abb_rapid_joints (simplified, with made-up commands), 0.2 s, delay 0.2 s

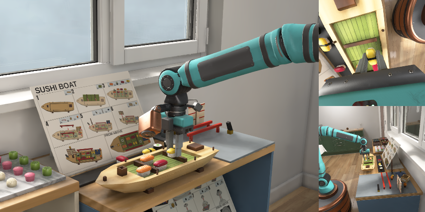R joints -12 -2 114 0 67 -84, 602 121 82, 0 1 -100, -99 -11 0, 24. Camera -448 1062 596, 74 -62 -25, -64 -77 2
MoveAbsJ [-12.5,-1.6,114.1,0.4,67.4,-84.1], v10, fine, tool0;
g_MoveTo 24.2;

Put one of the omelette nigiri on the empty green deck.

MoveAbsJ [-12.7,-1.5,114.5,-0.1,66.9,-83.6], v10, fine, tool0;
g_MoveTo 23.5;
